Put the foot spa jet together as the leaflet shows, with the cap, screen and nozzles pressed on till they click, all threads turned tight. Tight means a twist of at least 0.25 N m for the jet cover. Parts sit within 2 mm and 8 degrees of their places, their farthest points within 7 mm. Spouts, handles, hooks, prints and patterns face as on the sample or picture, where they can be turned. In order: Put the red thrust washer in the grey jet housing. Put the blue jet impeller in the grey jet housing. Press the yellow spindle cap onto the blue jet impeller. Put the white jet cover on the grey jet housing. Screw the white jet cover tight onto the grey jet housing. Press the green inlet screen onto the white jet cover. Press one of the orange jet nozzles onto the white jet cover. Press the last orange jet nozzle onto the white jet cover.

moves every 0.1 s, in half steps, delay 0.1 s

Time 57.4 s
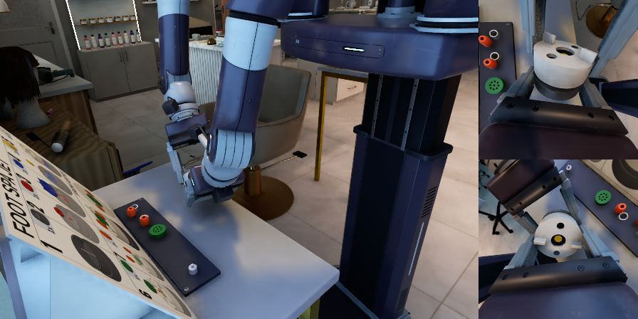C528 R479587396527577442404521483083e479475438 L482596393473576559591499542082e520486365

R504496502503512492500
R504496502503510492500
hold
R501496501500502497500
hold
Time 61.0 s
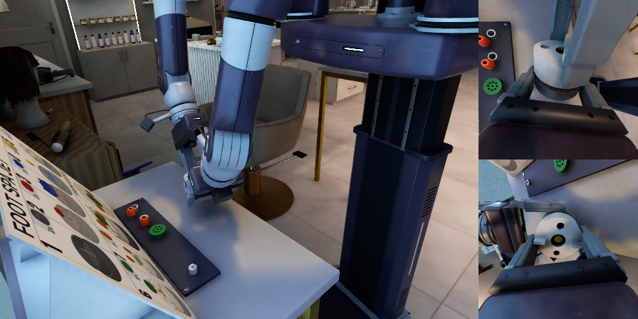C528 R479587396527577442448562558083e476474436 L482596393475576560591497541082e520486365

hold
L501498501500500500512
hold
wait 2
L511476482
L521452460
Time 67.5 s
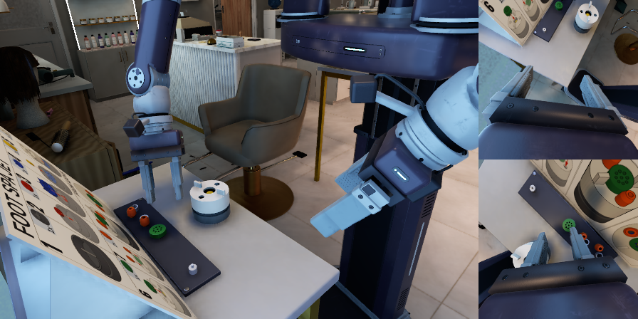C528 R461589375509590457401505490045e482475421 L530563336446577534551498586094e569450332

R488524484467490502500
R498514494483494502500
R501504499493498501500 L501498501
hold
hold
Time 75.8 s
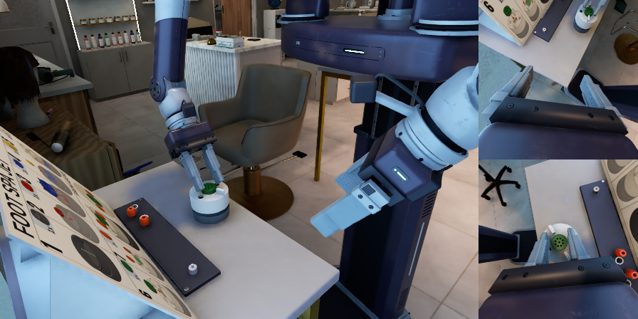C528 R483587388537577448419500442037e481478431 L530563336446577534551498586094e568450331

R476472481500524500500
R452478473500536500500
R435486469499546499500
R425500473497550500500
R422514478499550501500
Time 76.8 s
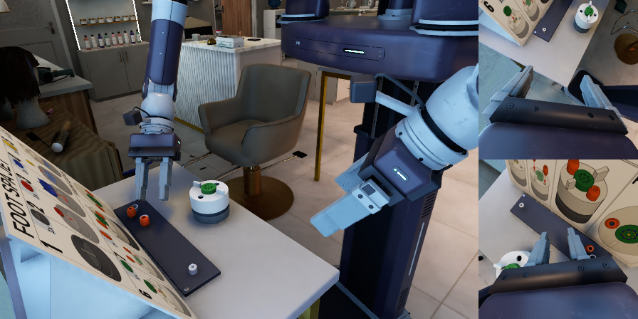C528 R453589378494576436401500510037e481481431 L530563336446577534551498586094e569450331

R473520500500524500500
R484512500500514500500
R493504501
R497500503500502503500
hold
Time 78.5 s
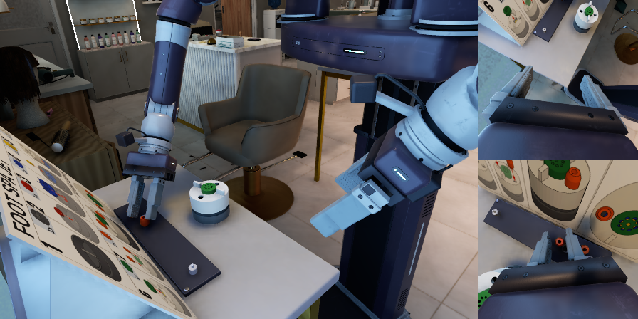C528 R448599377484577438403500525031e482492429 L530563336446577534551498586094e569450331

hold
hold
R501498501
hold
R501498501500500500477
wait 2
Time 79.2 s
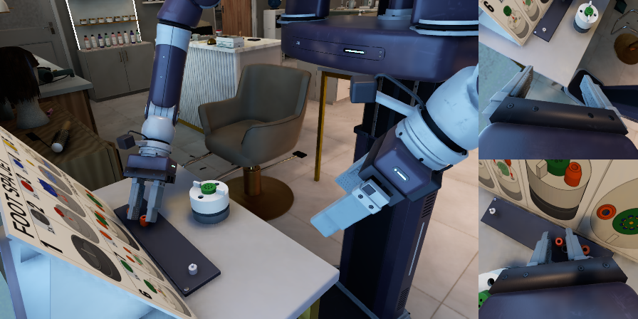C528 R448600377484576438403500525019e482493429 L530563336446577534551498586094e569450331

hold
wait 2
R501488501
R503476503
R505460503
R514448507500502500500
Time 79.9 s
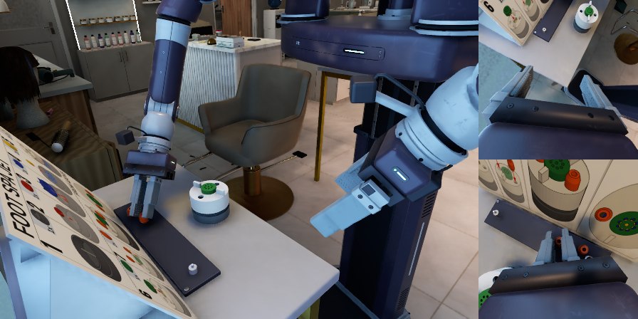C528 R448597377483577438403499525017e482490429 L530563336446577534551498586094e569450331

R533436516
R552430526499502499500
R569440533499502499500
R581456538500502500500
R590476541500502500500
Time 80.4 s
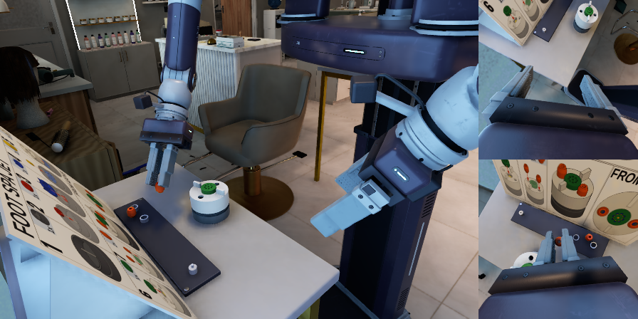C528 R460581383482576438404499528017e488473432 L531563336446577534551498586094e569451331

R590490541499502499500
R581504538499502499500
R570512534500502500500
R554514525
R537512518
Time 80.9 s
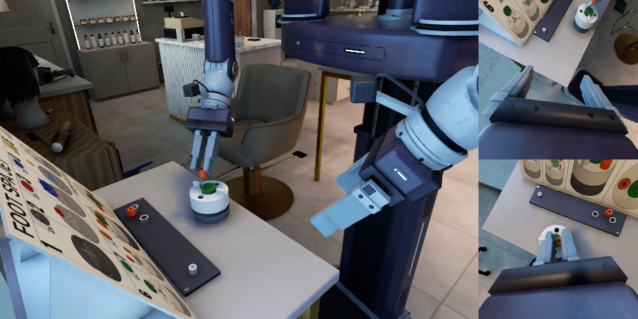C528 R480581392480576439405499530017e499468434 L531563336446577534551498586094e568451331

R521508511
R511504506
R504502504
R503500503
hold
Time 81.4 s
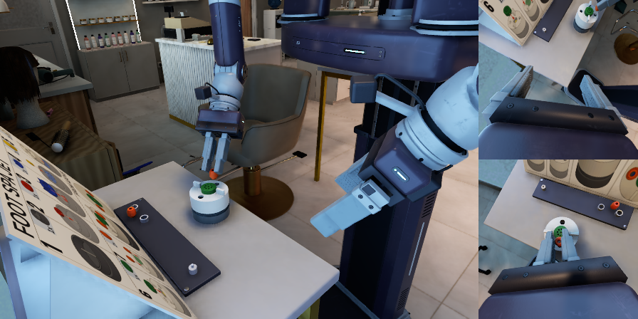C528 R484583394480576439405499530017e500469434 L530563336446577534551498586094e568451331

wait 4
R504502507
R506506510
R505512509
R503514503
R501512501500502500500
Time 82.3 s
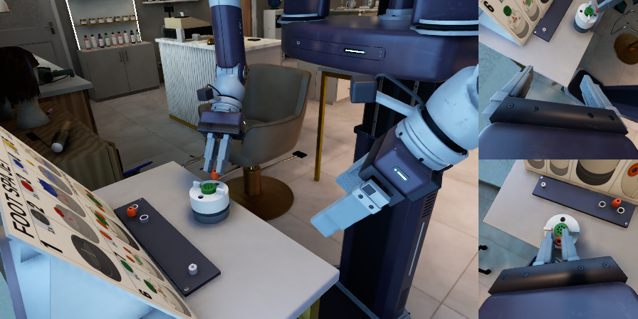C528 R485584395481576438405500530017e500471434 L531563336446577534551498586094e568451331

R500506503
R500502503500500500500
hold
hold
hold
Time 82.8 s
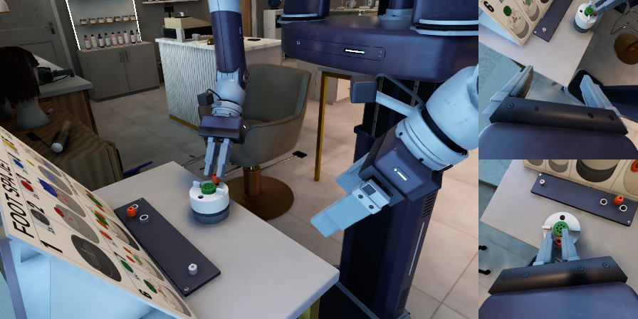C528 R485586395480577439405500530017e500473434 L531563336446577534551498586094e568451331

R501502501
R501506501
R500510503
R501512504
R501516504
R503522503
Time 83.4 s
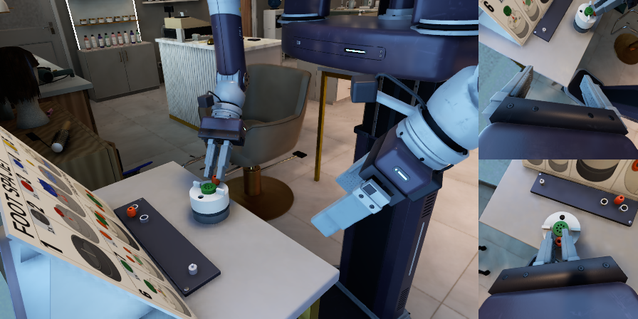C528 R485587395480576438405500530017e499474434 L531563336446577534551498586094e568451331

R500524503
R500526503
R500524503
hold
R501512504
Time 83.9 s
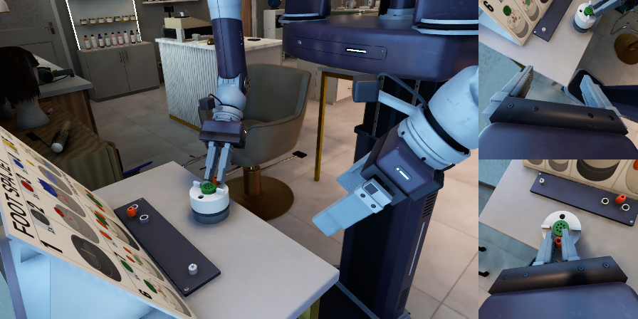C528 R485589394480575437405499530018e499476434 L531563336446577534551498586094e568451331

R501502504e508496503
R501500504e508494503
R501498504e504496502
R501496504e500498500
Re500498500
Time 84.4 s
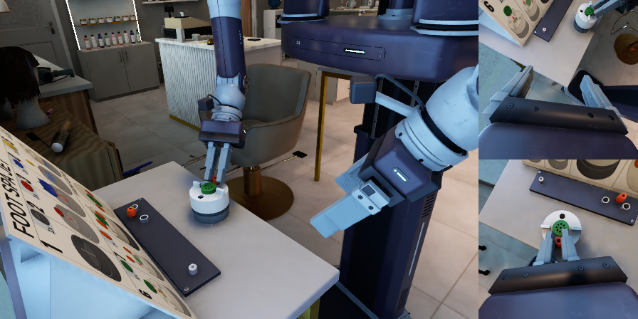C528 R485589395480576439405500530017e500475434 L530563336446577534551498586094e568451331

hold
hold
R501502501
R501506504
R502510506
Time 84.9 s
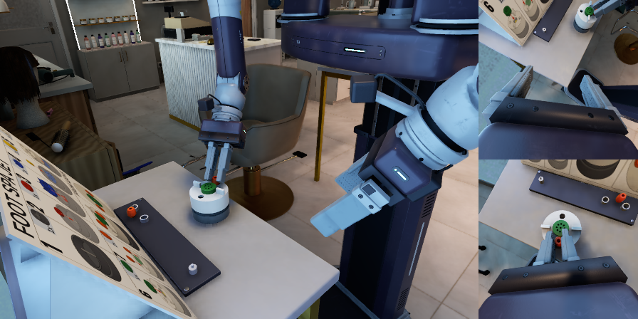C528 R485589395480576438405500530017e500475434 L531563336446577534551498586094e568450331

R502514506
R501518504
R501522504
R501526504
R501530504
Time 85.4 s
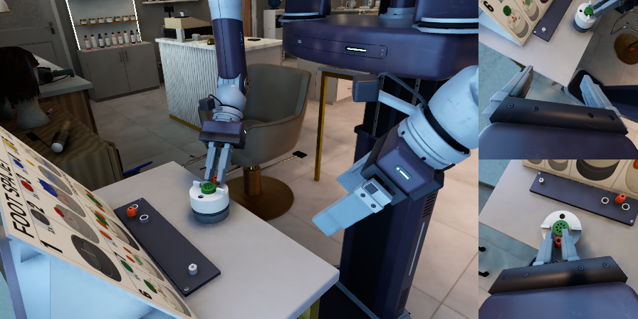C528 R485589395480575437405499530018e500476434 L531563336446577534551498586094e568451331

hold
R502522506
R502510506
R502496506
R502492506
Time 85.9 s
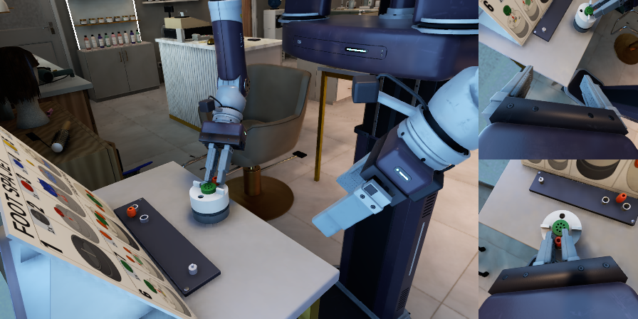C528 R485590395480575438405499530017e500477434 L531563336446577534551498586094e568451331

hold
R503492503
R503494503
hold
hold
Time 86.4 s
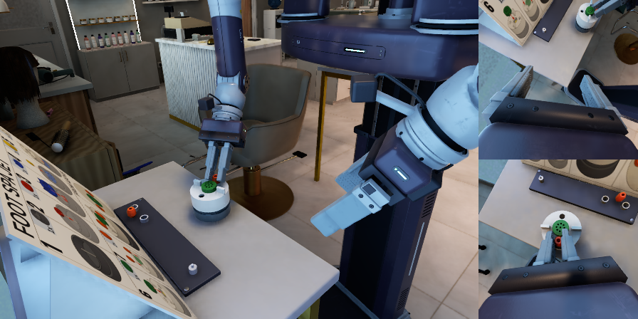C528 R485589395480577439405500530017e500475434 L531563336446577534551498586094e568450331

R500500503
R501504501
hold
hold
hold
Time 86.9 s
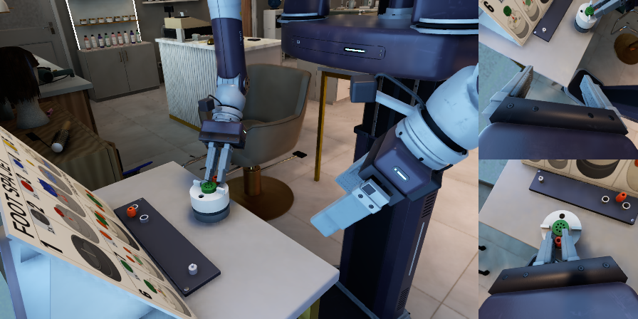C528 R485589395480576438405500530017e500476434 L531563336446577534551498586094e568450331

hold
R501500504500500500510
R500500503500500500509
hold
R501498501
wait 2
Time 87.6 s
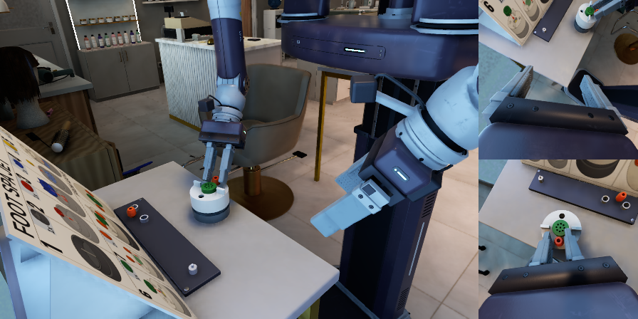C528 R485589395480576438405500530026e500476434 L531563336446577534551498586094e568450331

hold
R501490501
R501482501
R503476503
R501474504
R500478503
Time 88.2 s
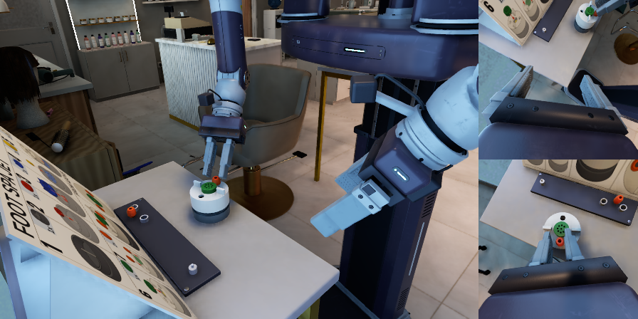C528 R485586395480576439405500530026e501473434 L530563336446577534551498586094e568450331

R500488500
R500494500
hold
hold
hold
R501498501500500500474
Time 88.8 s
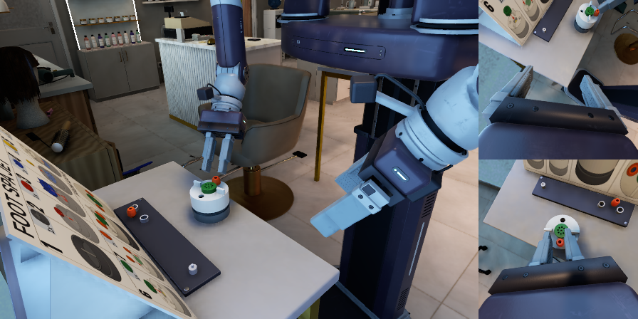C528 R485583395480576439405500530026e501470435 L530563336446577534551498586094e568451331

hold
hold
hold
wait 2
R501504501
R500508500
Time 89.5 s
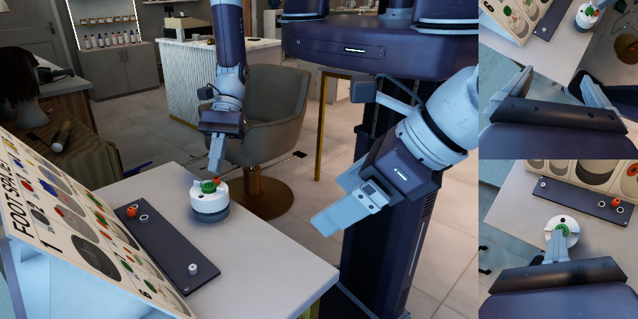C528 R485583395480576439405500530000e501470435 L531563336446577534551498586094e568450331

R500510500
R500510503
R500512503
R500512503
R504518504
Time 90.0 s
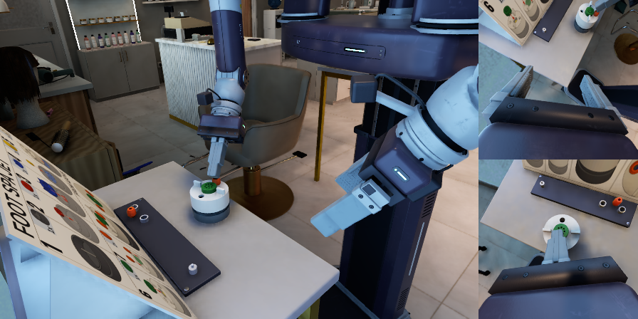C528 R484586394480576438405499530000e501473434 L531563336446577534551498586094e568450331

R505522506
R507526507
R506530510
R508530512
hold
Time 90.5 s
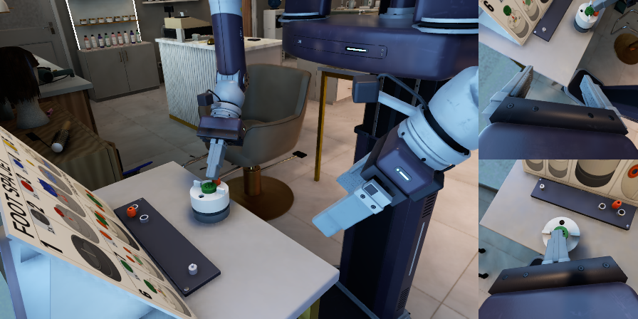C528 R484586393479574436405498530000e500474434 L531563336446577534551498586094e568451331

hold
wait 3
R511516512
R511502512
R507490507
R503480503
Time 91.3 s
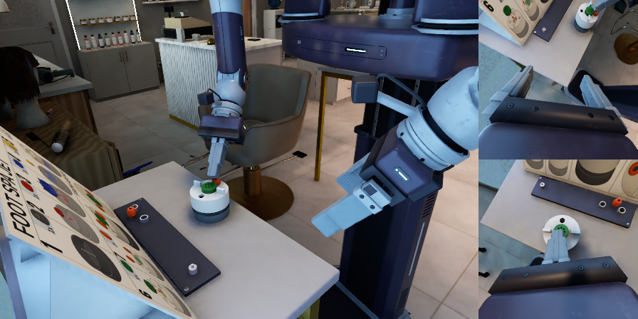C528 R485586394479575437405499530000e501473435 L531563336446577534551498586094e568451331

R503482503
R503490503
hold
hold
R483492499500498500531
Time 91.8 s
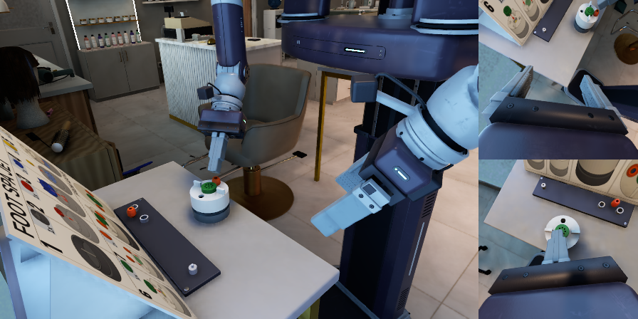C528 R485583395480576439405499530000e501470435 L531563336446577534551498586094e568450331

R463486495500496500500
R438484493500492500500
R416488489500490500500
R402500485500488500500
R400512484500488500500
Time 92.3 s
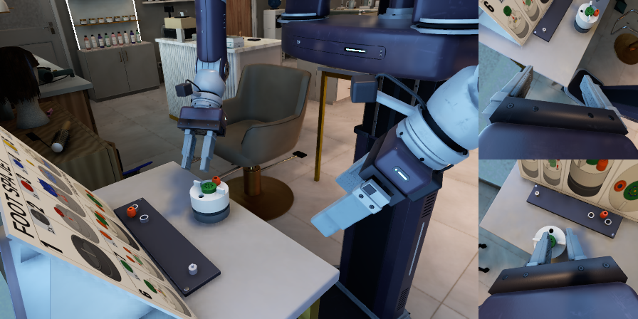C528 R473580392483576438403500525031e495468437 L531563336446577534551498586094e568450331

R405524486500488500500
R412532487500488500500
R421538489500490500500
R433538490500492500500
R451530493499494501500
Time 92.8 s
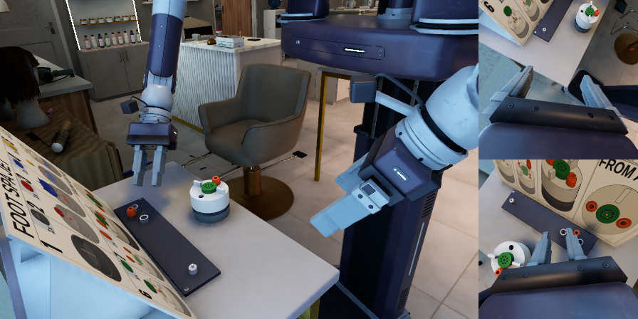C528 R448588388491577436401500514031e479480438 L530563336446577534551498586094e568450331

R469522495500496503500
R485512498
R493506498
R497500500
hold
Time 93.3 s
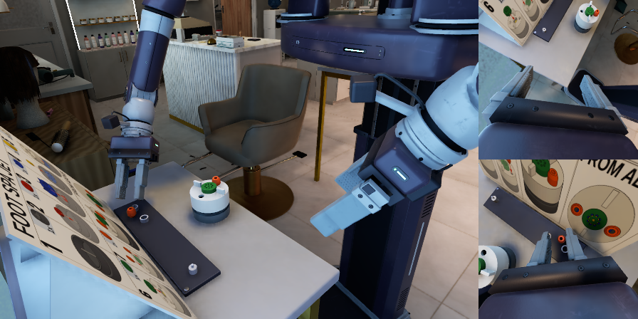C528 R439593387493577436401500511031e475488438 L530563336446577534551498586094e569450331

hold
R500502497
R496508493
R495516491
R495520494
R497522497
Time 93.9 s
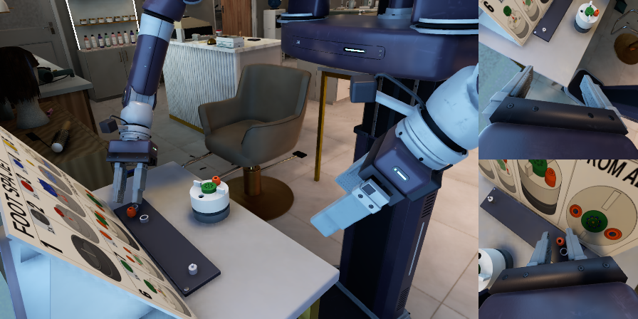C528 R438595385493577436401500511031e475491437 L530563336446577534551498586094e568450331

R500520500
R501512501
R501506501
hold
hold
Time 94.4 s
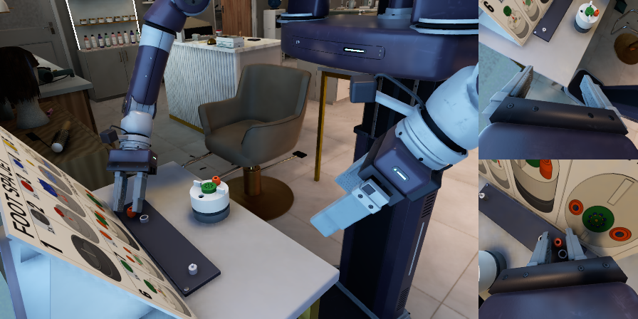C528 R438600385493577436401500511031e475496437 L530563336446577534551498586094e568450331

hold
R501498501500500500477
hold
hold
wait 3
R501488501
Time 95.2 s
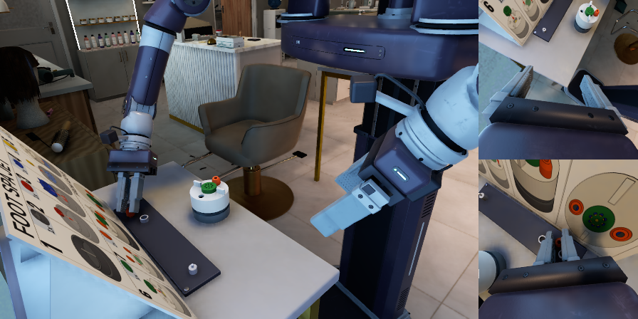C528 R438600384493577436401499511017e475496437 L530563336446577534551498586094e568450331

R503474503
R508456501500502500500
R520444496499504499500
R548432487499508499500
R576432481500510500500
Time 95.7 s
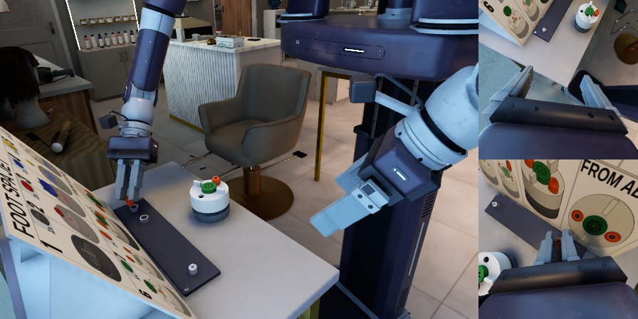C528 R440590384491576436401500514017e476487437 L530563336446577534551498586094e568450331

R601446478500510500500
R610466480499510499500
R603486487499510499500
R591500494500508500500
R568508504500506500500
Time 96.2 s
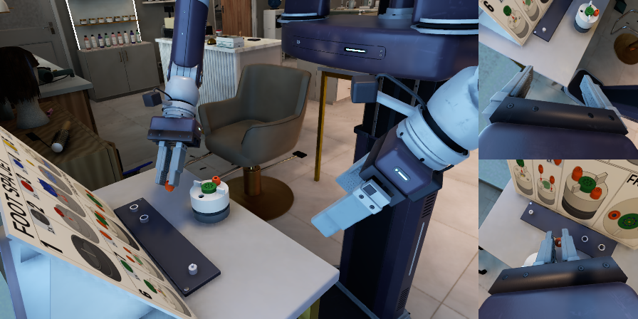C528 R466581379484576437403499523017e492472431 L531563336446577534551498586094e568450331

R546510507499504499500
R528506507
R512502505
R505500503
R503500503
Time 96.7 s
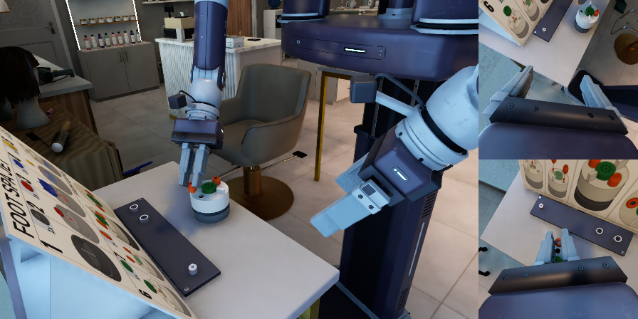C528 R474582380483576437403500526017e499472430 L530563336446577534551498586094e568450331

hold
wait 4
R508500509
R515502516
R516504518
R510504515
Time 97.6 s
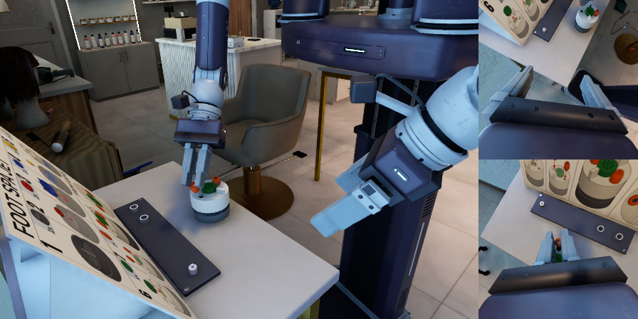C528 R476583381483576438403500526017e500472430 L530563336446577534551498586094e568450331

R506510510
R505514506
R503512503
R501508501
hold
